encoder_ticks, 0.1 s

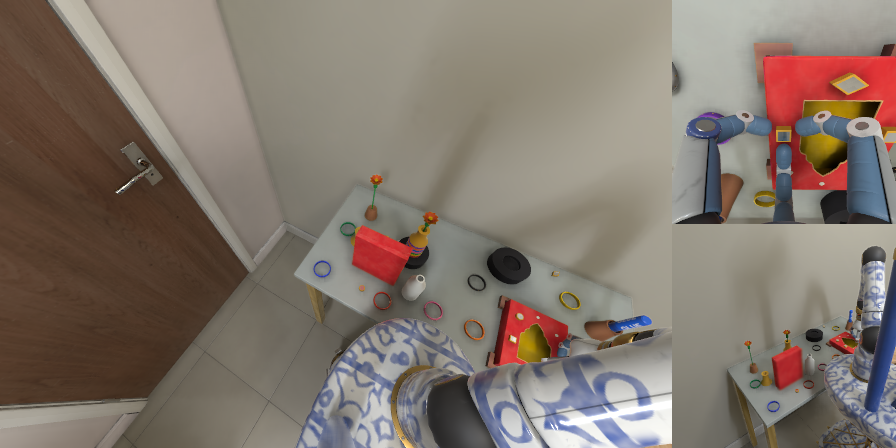R joints 44 35 -5 120 7 25 -114, 324 -292 39, 0 0 -100, 51 86 0, 29, tips 0 -23 132, 20 11 132, -19 11 132. Torso joints 535. Base. Camera 2 185 767, 49 27 -83, 48 -88 0
2545,2450,1991,3413,2130,2330,756,29,0,-23,132,20,11,132,-19,11,132,535,0,0,2048

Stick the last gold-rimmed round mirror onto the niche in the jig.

2543,2438,1989,3415,2128,2340,758,30,0,-23,132,20,12,132,-20,11,132,535,0,0,2048
